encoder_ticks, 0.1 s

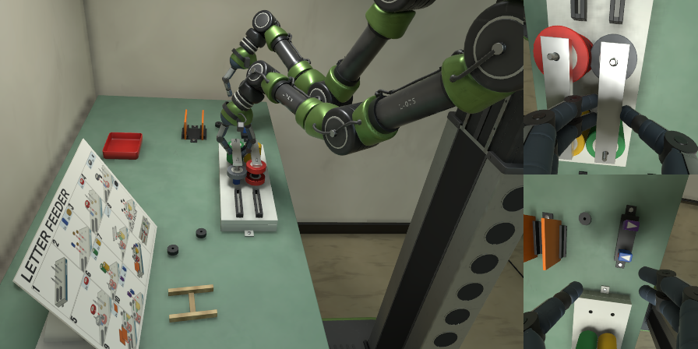R joints 59 20 97 39 -100 119, 402 -621 177, 0 0 -100, -97 -25 0, 62, tips 0 -40 145, 12 39 147, -12 39 147. L joints -63 40 54 -35 -77 -115, 430 -326 119, -3 1 -100, 100 0 -3, 21, tips 0 17 145, 12 -20 146, -12 -20 146. Torso joints 681. Base. Camera 513 773 773, -13 -82 -55, -99 9 9
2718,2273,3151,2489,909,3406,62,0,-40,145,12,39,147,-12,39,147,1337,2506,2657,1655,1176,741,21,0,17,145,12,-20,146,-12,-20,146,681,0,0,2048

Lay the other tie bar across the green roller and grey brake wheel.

2718,2272,3151,2489,909,3406,63,0,-41,146,12,40,147,-12,40,147,1337,2505,2660,1656,1175,739,6,0,14,144,12,-16,145,-12,-16,145,681,0,0,2048
